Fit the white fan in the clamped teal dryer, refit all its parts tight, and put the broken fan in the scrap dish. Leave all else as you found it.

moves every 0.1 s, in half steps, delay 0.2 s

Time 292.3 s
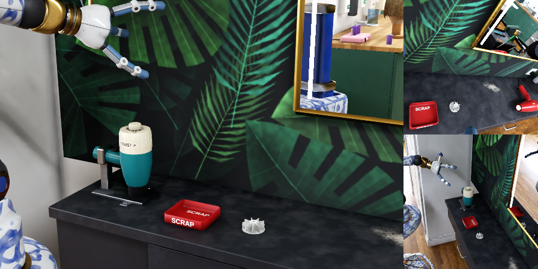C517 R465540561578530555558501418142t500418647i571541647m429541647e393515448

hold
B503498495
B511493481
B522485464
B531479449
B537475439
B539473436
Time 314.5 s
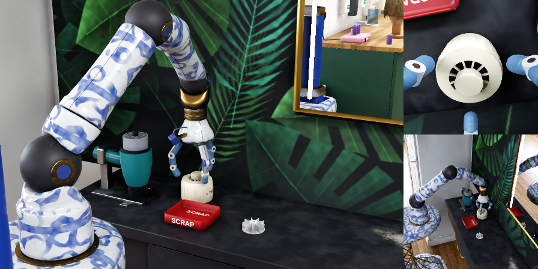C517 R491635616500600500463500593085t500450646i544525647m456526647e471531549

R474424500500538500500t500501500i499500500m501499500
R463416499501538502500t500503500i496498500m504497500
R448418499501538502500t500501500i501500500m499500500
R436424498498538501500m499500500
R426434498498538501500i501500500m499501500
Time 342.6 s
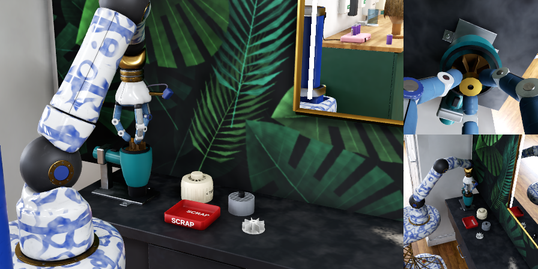C517 R452611615500600500442500418022t500481647i517510647m483509646e461519540

Rm499501500
R500500500500504500500m499501500
R500500500500526500500
R500498500500554500500
R500498500501584502500
R500500500503602500500
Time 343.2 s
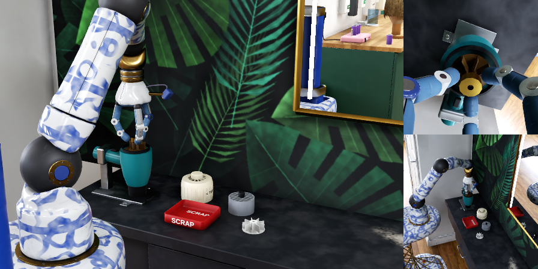C517 R452611615500600500439500420028t500478647i520511647m481511646e460519540

R500500500502610499500m499500500
R500498500500612500500
R502498499501612502500
R502500499501612502500
R500500500501612502500
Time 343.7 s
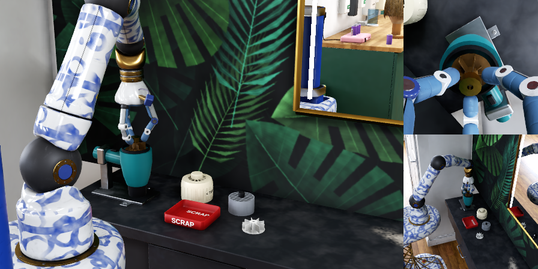C517 R452611615500600500400500504029t500478647i520511647m480511646e453516540

R500500500500612500500
R500498500500612500500
R500498500503612500500
R500500500503610500500
R500500500501610502500
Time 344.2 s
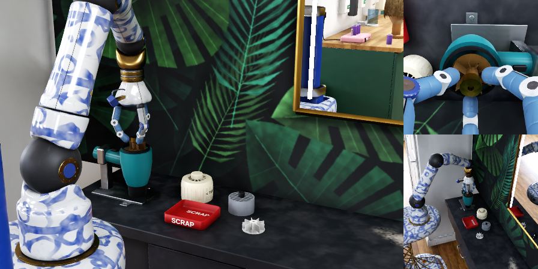C517 R452611615500600500453500588029t500478647i520511647m480511646e447515541

R500500500501612502500
R500500500500612500500
R499498498500612500500
R500498500501612502500
R502500499503612500500e493498501
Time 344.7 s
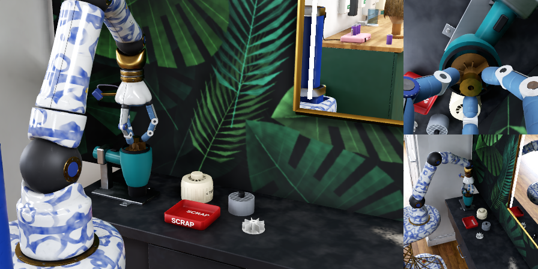C517 R452611615500600500552500585029t500478647i520511647m480511646e442514542

R502500499503612500500
R500500500501612502500
R497498500501608502500
R500500500500600500500
R502500499500586500500t500504499i496499499m502499500
